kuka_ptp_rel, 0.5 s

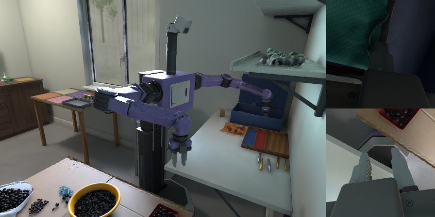R joints 149 79 20 129 -64 -89 102, 383 -327 111, 0 1 -100, -55 -84 -1, 33. L joints 89 73 68 50 -54 -75 5, 485 695 53, 13 7 -99, 17 -98 -5, 0. Torso joints 750. Base. Camera 842 -967 651, -62 71 -33, 75 67 2

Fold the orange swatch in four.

R: PTP_REL {A1 -0.09, A2 -0.12, A3 0.05, A4 -0.06, A5 0.03, A6 0.11, A7 -0.04}
L: PTP_REL {A1 11.64, A2 9.29, A3 0.61, A4 13.37, A5 -8.05, A6 -10.05, A7 9.87}
L: GRIP(26.6)
